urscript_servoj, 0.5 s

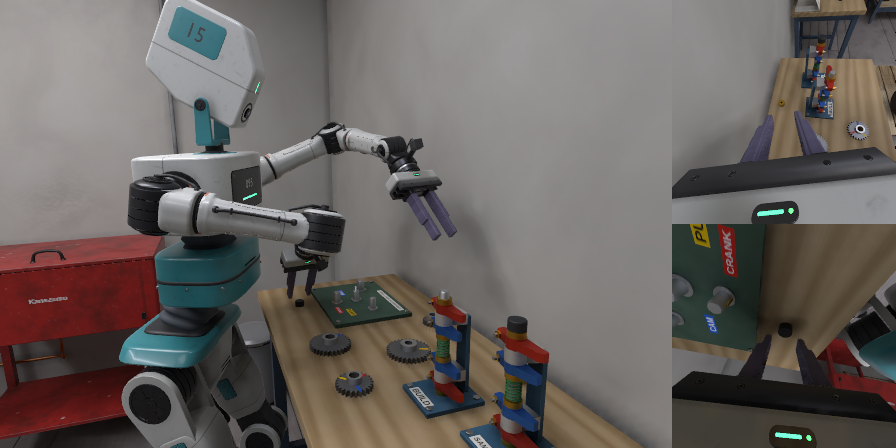R joints 79 -7 -102 99 -96 52 -15, 206 216 44, -25 43 -86, -86 -51 0, 46. L joints 115 29 -110 91 -75 39 9, 599 -8 278, 44 -55 -71, -78 -63 0, 39. Torso joints 356. Base. Camera 481 -966 491, -13 97 -20, 99 13 -3
servoj([1.3752, -0.1280, -1.7851, 1.7324, -1.6677, 0.9045, -0.2560]) # right
rq_move(163) # right
servoj([2.0085, 0.4994, -1.9221, 1.5870, -1.3015, 0.6732, 0.1610]) # left
rq_move(177) # left
set_torso([0.356])
set_base([0.000, 0.000, 0.0000])

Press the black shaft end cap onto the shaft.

servoj([1.3327, -0.1294, -1.8247, 1.6996, -1.6953, 0.8734, -0.2811]) # right
rq_move(242) # right
set_base([0.000, 0.000, -0.0002])
